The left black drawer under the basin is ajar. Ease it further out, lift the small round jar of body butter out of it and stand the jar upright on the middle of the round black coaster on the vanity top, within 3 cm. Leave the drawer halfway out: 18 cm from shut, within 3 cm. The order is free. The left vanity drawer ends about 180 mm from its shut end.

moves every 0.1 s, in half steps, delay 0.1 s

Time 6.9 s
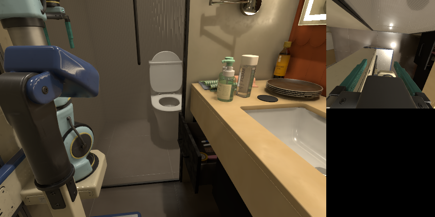C525 R394517438501600500599499511080e423472356

hold
R512506497
R530518494502502500500
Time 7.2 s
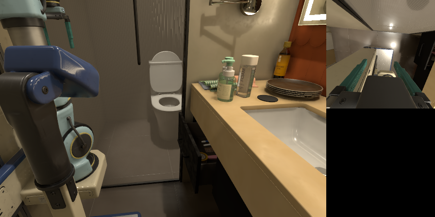C525 R394517438501600500599499511080e423472356

R553532492502506500500
R571542489502508498496
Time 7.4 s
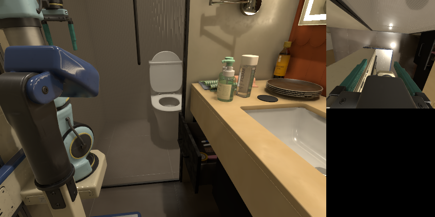C525 R400521437500600501600500509080e421473351

R583550488502508498500
R587554486504508498496
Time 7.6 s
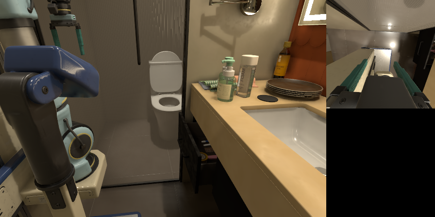C525 R409526436501600502600499506076e420473347

R589556486504508498500
R591556486502508496500
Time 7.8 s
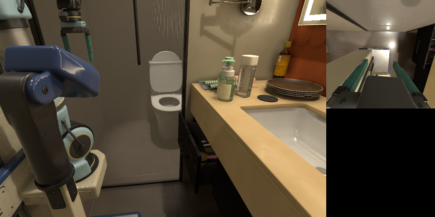C525 R419533435501600504600499503074e418473343

R591554486502508496500
R589554486504506498497
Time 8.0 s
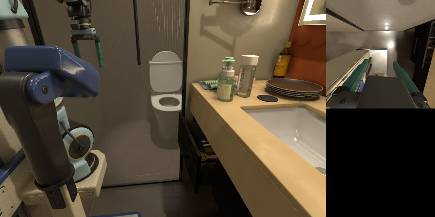C525 R426537434502600504600498500074e418474343

R589554484504506498500
R591554484504506496500
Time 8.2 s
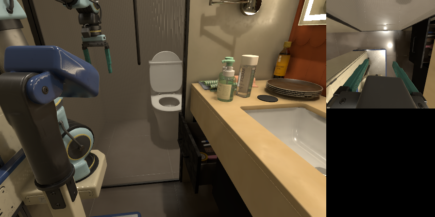C525 R438545432503600506600498497071e417474341

R591554486504506496500
R589556486504506496496
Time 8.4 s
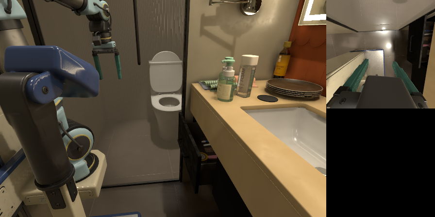C525 R448551430504600507600497495071e418474342

R589556486504504496500
R589554486502502496500
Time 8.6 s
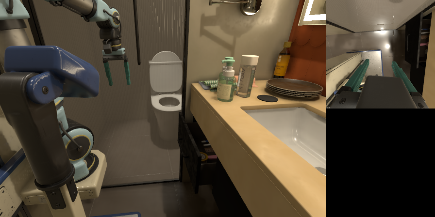C525 R458557429505600509600496494067e420473344

R589554486502502496500
R589556486504502496496
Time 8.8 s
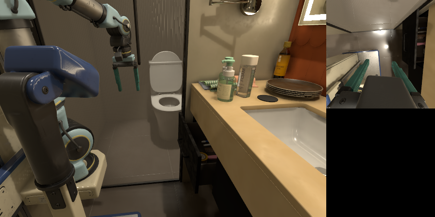C525 R465562428506599509600495493067e421473346

R589556488504502496500
R589556488504500496500
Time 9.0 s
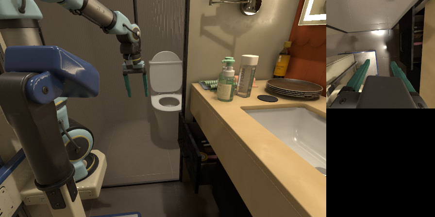C525 R475568427507599511600494492063e424473349

R589558488504498496500
R587558488504498496500
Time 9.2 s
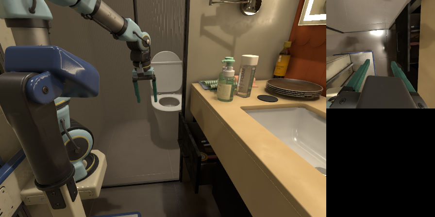C525 R487576425508599512600493493063e431472356

R587558488504496496500
R587558488504496496497
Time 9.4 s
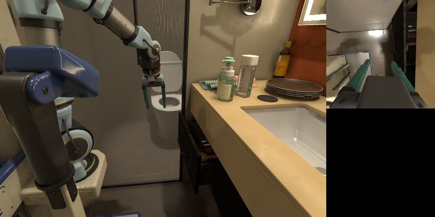C525 R497583424508599514600492494063e437473362

R587558490504494496500
R587560490504492496500
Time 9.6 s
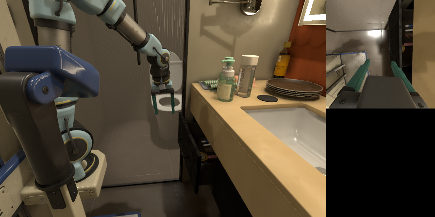C525 R506589423509598516600492496060e444474367

R585562490504492496500
R581564492506492496500
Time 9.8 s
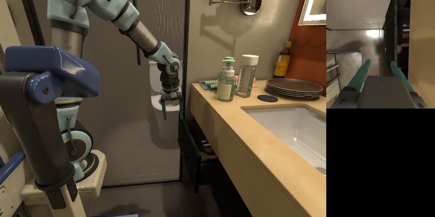C525 R513594422509598517600491499060e448475370

R577570495506490496500
R574574499506490494500
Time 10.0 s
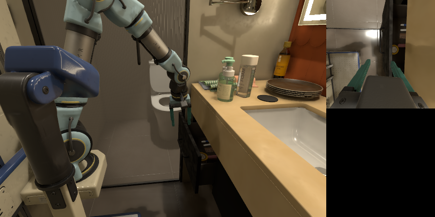C525 R524604421509598520599490503060e462480376

R562578504508490495500
R547580509508488495495
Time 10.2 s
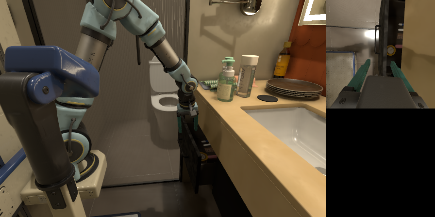C525 R530610422510597522599488505060e467482377

R529576514506490496500
R515564517504496498492
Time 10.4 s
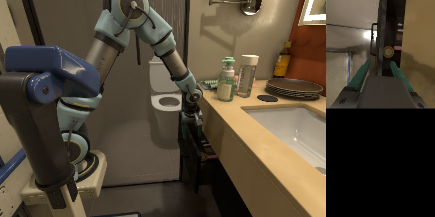C525 R535621423510596525599487510055e481490378

R507554515
R503546512
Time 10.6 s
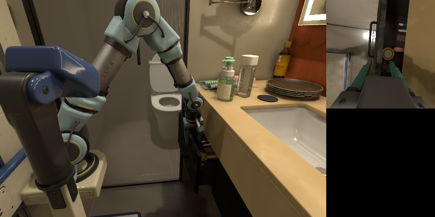C525 R536627425510596526599487510051e486493379

R501530508
hold
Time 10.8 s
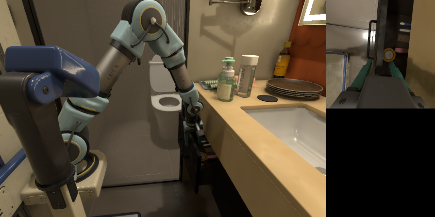C525 R536631426510596526599487510051e489496380

hold
R500498500500500500461
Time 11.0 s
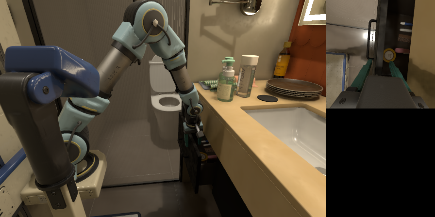C525 R536631426511596526599486510051e489496380

hold
hold
hold
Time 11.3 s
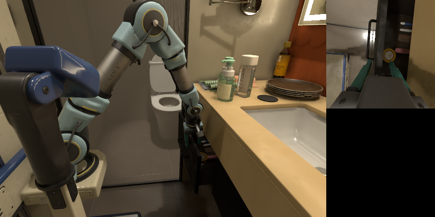C525 R536631426510596526599486510051e489496380

hold
hold
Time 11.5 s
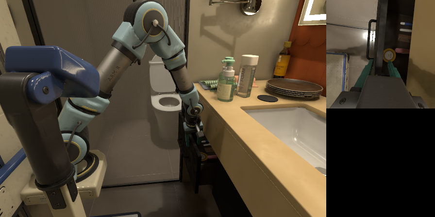C525 R536631426510596526599487510034e489496380

hold
hold
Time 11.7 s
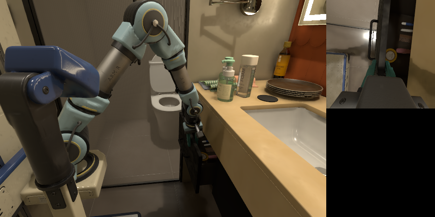C525 R536632426510596526599487510021e489496380

hold
hold
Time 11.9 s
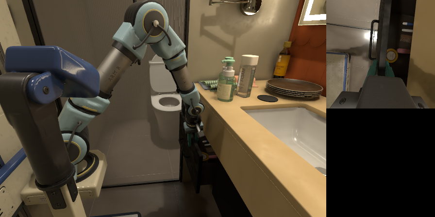C525 R536632426508596526599489511020e489496381

hold
R504496500501502492490
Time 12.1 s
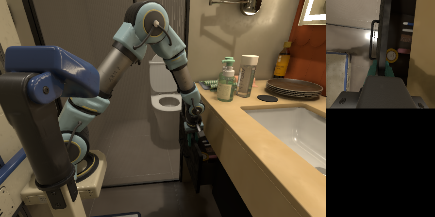C525 R536632426507596526599490511020e489496381

hold
R504494500
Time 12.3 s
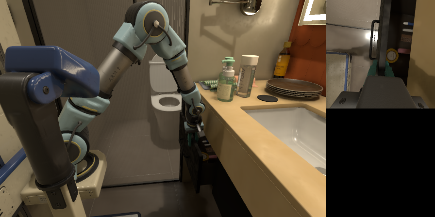C525 R536632426506597525599491511019e489497381

hold
hold
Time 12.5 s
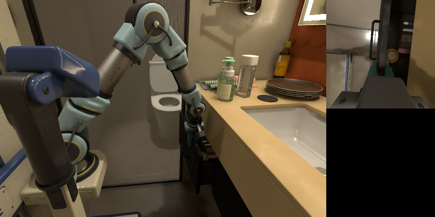C525 R536632426505597525599492511019e490497381

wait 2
R492494497
R476494496
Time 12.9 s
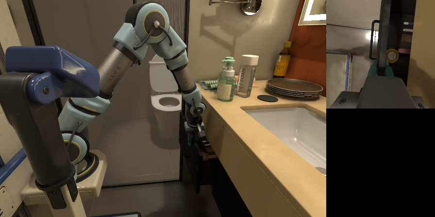C525 R536631426505597526599491511019e489496381

R456494495
R446494494
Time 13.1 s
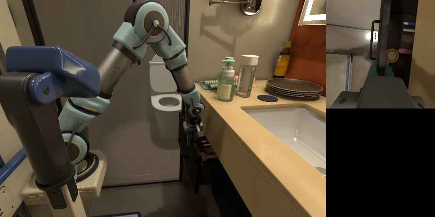C525 R533631426506596526599491511019e488495380

R442494494
R440494494
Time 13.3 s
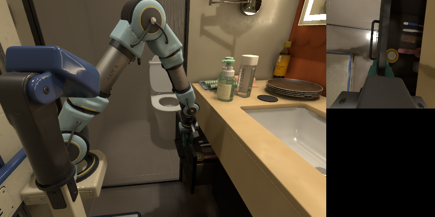C525 R527632425506596526599491511019e486493379

R438494494
R436494494
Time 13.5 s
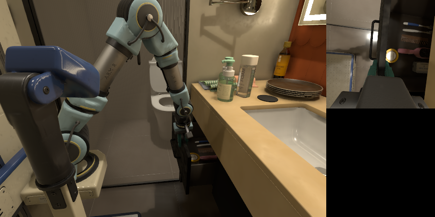C525 R520632424506596526599491511019e483491378

R442494494
R450494495
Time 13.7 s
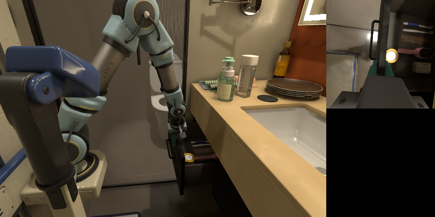C525 R514632424506596526599491511019e481490377

R462494495
R472494496
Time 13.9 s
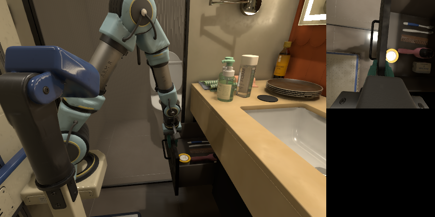C525 R509632423506596526599491511019e480489377

R484494497
hold
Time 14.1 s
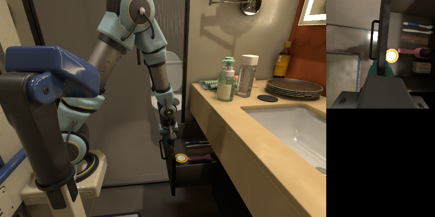C525 R507632423506596526599491511019e480489376

hold
hold
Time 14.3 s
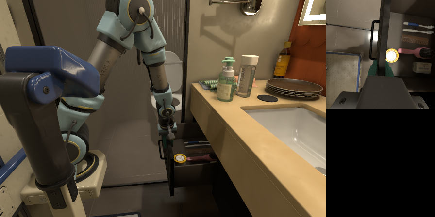C525 R506632423506596526599491511019e480488377

R502494500501502488515
hold
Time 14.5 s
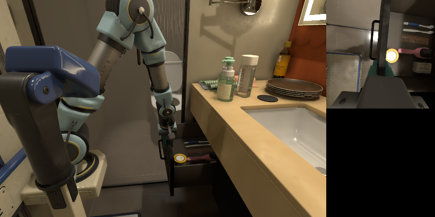C525 R506631423506596526599491511022e479488377

hold
hold
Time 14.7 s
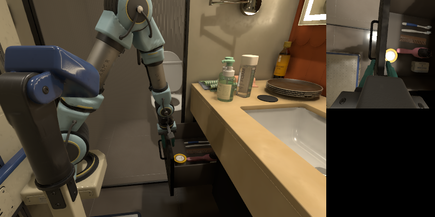C525 R506631423510596526599487510034e478488377

R500486500500496498505
R498466500500488500500
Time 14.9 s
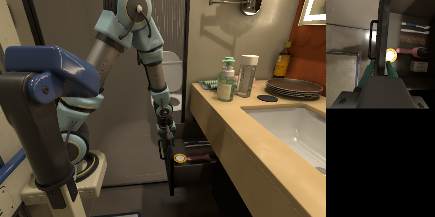C525 R506631423510596526599487510038e478488377

R506446498500480500512
R520436497500472502500
